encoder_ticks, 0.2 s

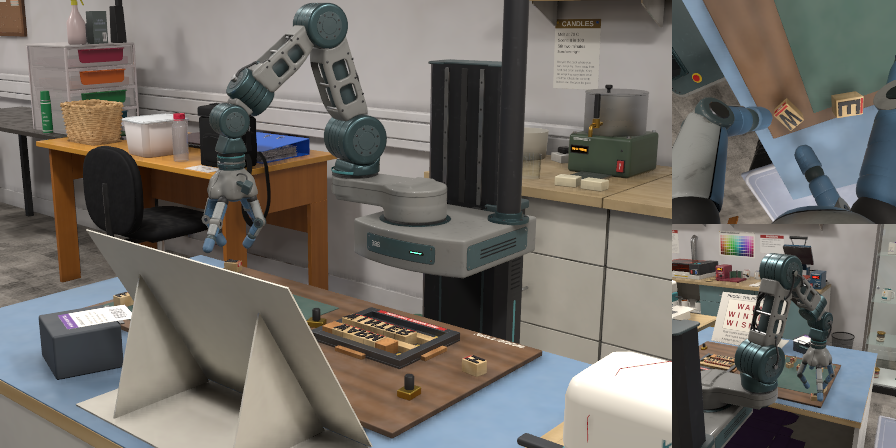R joints 86 -65 11 128 0 41 46, 353 -269 82, 0 0 -100, 39 -92 0, 40, tips 0 -30 157, 124 0 138, 0 30 158, -124 0 138. Torso joints 572. Base. Camera 1594 1189 585, -71 -66 -24, -68 73 -1
3023,1305,2170,3505,2047,2520,2577,40,0,-30,157,124,0,138,0,30,158,-124,0,138,572,0,0,2048

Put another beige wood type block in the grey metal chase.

3020,1308,2183,3506,2047,2506,2577,41,0,-30,157,123,0,138,0,30,158,-123,0,139,572,0,0,2048
